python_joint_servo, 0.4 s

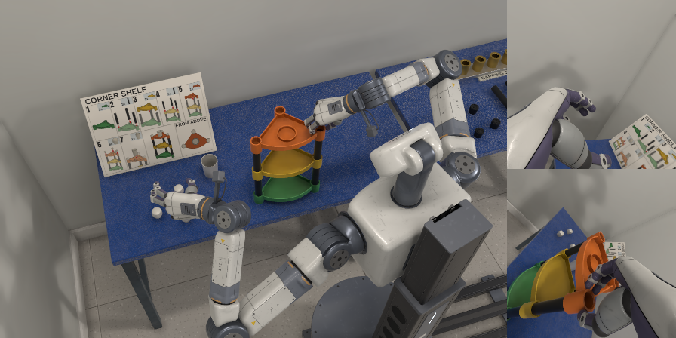R joints 103 33 -67 127 81 -75 24, 412 7 334, 36 0 -93, 34 93 13, 32, tips 15 22 124, 24 70 125, 6 70 126, -10 42 56, -22 42 51. L joints -19 69 73 136 53 -91 105, 402 496 425, 88 -14 -45, -22 -96 -14, 70, tips 15 -4 125, 24 -87 126, 6 -90 125, -10 -40 66, -22 -39 60. Torso joints 552. Base. Camera -434 703 1632, 51 -28 -81, -52 -86 -3
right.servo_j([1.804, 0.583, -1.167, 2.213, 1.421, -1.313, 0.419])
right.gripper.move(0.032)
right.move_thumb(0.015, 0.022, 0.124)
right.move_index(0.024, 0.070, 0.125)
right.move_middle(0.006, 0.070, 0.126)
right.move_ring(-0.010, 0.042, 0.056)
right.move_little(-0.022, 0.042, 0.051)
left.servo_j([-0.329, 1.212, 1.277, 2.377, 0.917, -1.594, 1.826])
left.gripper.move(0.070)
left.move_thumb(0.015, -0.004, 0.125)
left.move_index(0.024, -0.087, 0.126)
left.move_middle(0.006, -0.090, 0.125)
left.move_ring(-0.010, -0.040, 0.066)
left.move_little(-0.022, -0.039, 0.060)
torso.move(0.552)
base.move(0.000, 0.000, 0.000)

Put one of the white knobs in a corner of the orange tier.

right.servo_j([1.818, 0.579, -1.156, 2.200, 1.439, -1.321, 0.413])
right.gripper.move(0.054)
right.move_thumb(0.015, 0.012, 0.124)
right.move_index(0.024, 0.081, 0.125)
right.move_middle(0.006, 0.082, 0.126)
right.move_ring(-0.010, 0.041, 0.063)
right.move_little(-0.021, 0.038, 0.056)
left.servo_j([-0.409, 0.964, 1.203, 2.336, 1.014, -1.107, 1.217])
left.gripper.move(0.051)
left.move_thumb(0.015, -0.014, 0.124)
left.move_index(0.024, -0.079, 0.126)
left.move_middle(0.006, -0.079, 0.125)
left.move_little(-0.021, -0.039, 0.060)
